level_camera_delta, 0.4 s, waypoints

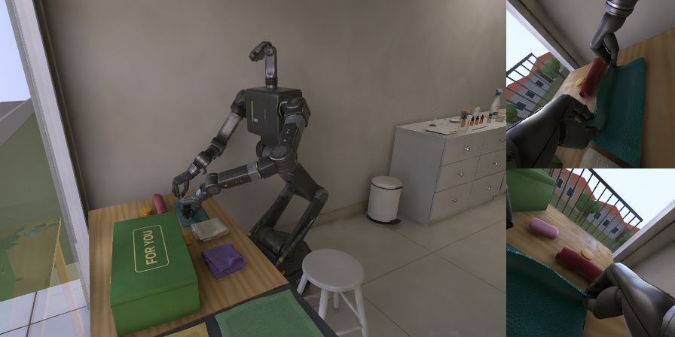R -384 670 1392, -16 98 -7, -91 -18 -37, 0, tips 15 38 125, 21 51 126, 3 49 125, -13 47 122, -27 49 109. L -286 671 1208, -13 99 6, 91 14 -39, 0, tips 17 -44 123, 22 -58 126, 4 -53 124, -13 -51 122, -27 -53 110. Base. Camera 1419, -1 35 94, 100 1 0

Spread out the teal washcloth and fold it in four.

R494506496500500500501t503532485i499480491m502491494l500500500 L494506498t502475487i498518492m500505497r500499500l500500500 B500500500
